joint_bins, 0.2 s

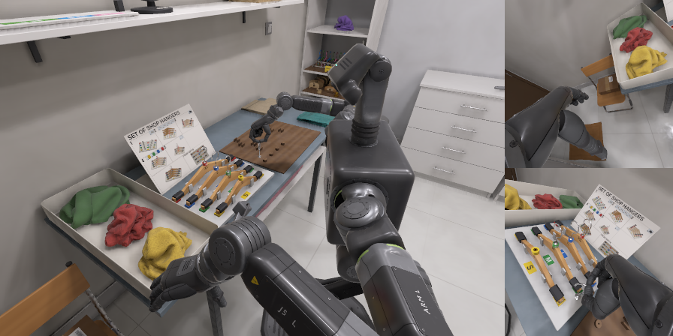R joints 126 110 -116 118 90 -60 8, 353 -442 181, -1 21 -98, 100 7 0, 0, tips 18 38 106, 19 52 108, 6 45 62, -10 42 56, -22 41 51. L joints 66 101 -42 131 86 -71 36, 354 381 294, 0 0 -100, -100 0 0, 96, tips 15 12 123, 21 -106 124, 4 -106 125, -13 -107 122, -28 -104 102. Torso joints 251. Base. Camera 186 653 806, 15 -81 -57, -98 -18 0

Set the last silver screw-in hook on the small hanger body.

134 108 118 139 127 134 145 1 128 128 128 128 128 128 128 128 128 128 128 128 128 128 128 128 128 128 128 128 128 128 255 128 128 128 128 128 128 128 128 128 128 128 128 128 128 128 128 128 128 128
